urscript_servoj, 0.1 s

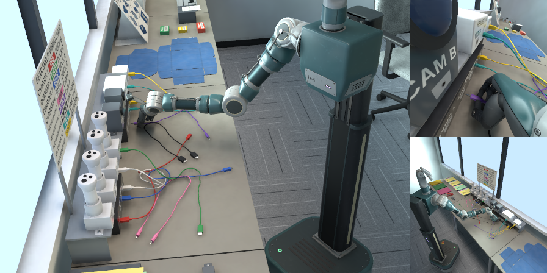R joints 25 22 41 57 -37 -62 96, 461 -673 16, 36 -23 -90, -54 -84 0, 1, tips 18 35 106, 19 56 108, 7 45 62, -10 43 56, -22 42 51. Torso joints 733. Base. Camera 1193 981 1168, -45 -69 -57, -82 57 -5
servoj([0.4448, 0.3764, 0.7115, 0.9958, -0.6502, -1.0838, 1.6710])
rq_move(253)
set_thumb([0.018, 0.035, 0.106])
set_index([0.019, 0.056, 0.108])
set_middle([0.007, 0.045, 0.062])
set_ring([-0.010, 0.043, 0.056])
set_little([-0.022, 0.042, 0.051])
set_torso([0.733])
set_base([0.000, 0.000, 0.0000])

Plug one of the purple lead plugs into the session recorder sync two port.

servoj([0.4624, 0.3872, 0.7051, 0.9659, -0.6549, -1.0740, 1.6770])
rq_move(255)
set_thumb([0.020, 0.043, 0.102])
set_index([0.020, 0.048, 0.104])
set_middle([0.007, 0.045, 0.063])
set_ring([-0.011, 0.043, 0.056])
set_little([-0.021, 0.042, 0.051])
set_base([0.000, 0.000, 0.0001])
